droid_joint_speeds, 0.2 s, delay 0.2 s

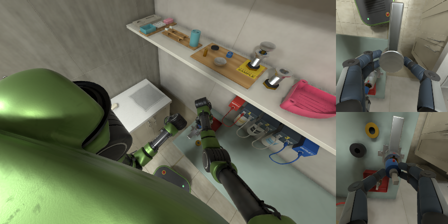R joints -31 31 59 -32 -109 -63, 571 19 163, 1 6 -100, 2 100 6, 24, tips 0 -20 144, 12 21 146, -12 22 146. L joints -16 -12 120 -38 -104 -100, 381 195 190, -2 -6 -100, 26 96 -6, 41, tips 0 30 145, 12 -29 146, -12 -27 146. Torso joints 825. Base. Camera 94 39 976, 45 28 -85, 52 -85 0

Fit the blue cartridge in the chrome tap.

[0.00, 0.02, -0.04, 0.00, 0.01, 0.01, 0.92, 0.000, 0.000, 0.000, 0.000, 0.000, 0.000, 0.000, 0.000, 0.000, 0.01, 0.01, -0.01, 0.00, 0.00, 0.00, 0.79, 0.000, 0.000, 0.000, 0.000, 0.000, 0.000, 0.000, 0.000, 0.000, 0.000, 0.000, 0.000, 0.00]
